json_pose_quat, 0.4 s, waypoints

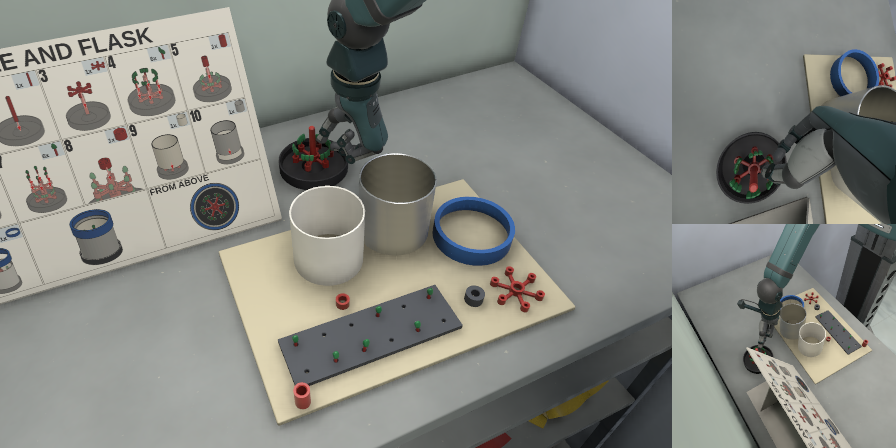R 708 121 58, 54 34 -77, -63 -44 -64, 5, tips 20 21 125, 20 42 116, 6 40 63. Base. Camera 131 447 573, 61 -34 -72, -50 -87 -1
{"arm": {"position": [0.708, 0.121, 0.058], "rotation": [0.295, -0.831, 0.440, -0.168], "gripper": 0.005, "thumb": [0.020, 0.021, 0.125], "index": [0.020, 0.042, 0.116], "middle": [0.006, 0.040, 0.063]}, "base": [0.000, 0.000, 0.000]}

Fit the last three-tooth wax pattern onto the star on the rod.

{"arm": {"position": [0.723, 0.102, 0.057], "rotation": [0.317, -0.921, 0.205, -0.093], "middle": [0.006, 0.040, 0.064]}, "base": [0.000, 0.000, 0.001]}
